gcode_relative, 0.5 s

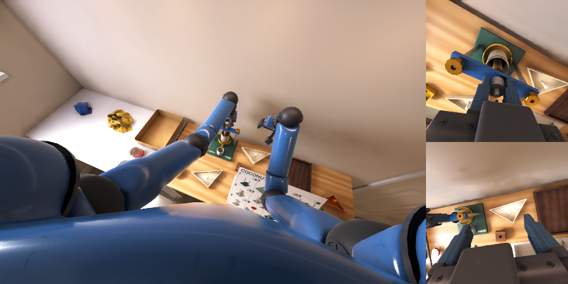R 553 -207 367, 42 0 -91, -22 -97 -11, 94. L 639 8 232, 0 0 -100, 7 -100 0, 27. Base. Camera 96 11 962, 49 8 -87, 15 -99 0

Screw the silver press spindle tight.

T2 G91 G1 X0.1 Y-0.3 Z-0.9 A0.0 B0.0 C-59.6 S19.8
